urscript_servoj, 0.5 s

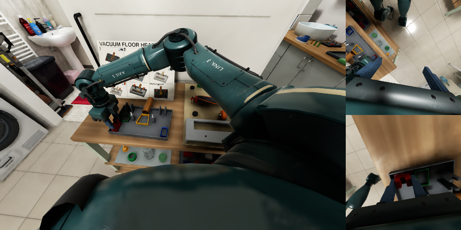R joints 97 8 -111 74 -78 72 15, 509 -7 887, 1 0 -100, 74 -67 0, 39. L joints 140 48 -109 110 -53 98 -121, 363 203 1162, 0 0 -100, 0 100 0, 110. Torso joints 374. Base. Head -34 49. Camera 94 -44 1300, 55 -37 -75, -57 -82 0
servoj([1.6951, 0.1422, -1.9434, 1.2956, -1.3530, 1.2597, 0.2639]) # right
rq_move(164) # right
servoj([2.4447, 0.8397, -1.8954, 1.9120, -0.9248, 1.7167, -2.1160]) # left
rq_move(0) # left
set_torso([0.374])
set_base([0.000, 0.000, 0.0000])
set_head([-0.6009, 0.8469])

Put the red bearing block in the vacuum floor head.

servoj([1.6779, 0.1362, -1.9519, 1.2863, -1.3638, 1.2469, 0.2637]) # right
rq_move(185) # right
servoj([2.4439, 0.8391, -1.8957, 1.9108, -0.9252, 1.7166, -2.1169]) # left
set_base([0.000, 0.000, -0.0003])
set_head([-0.5998, 0.8468])
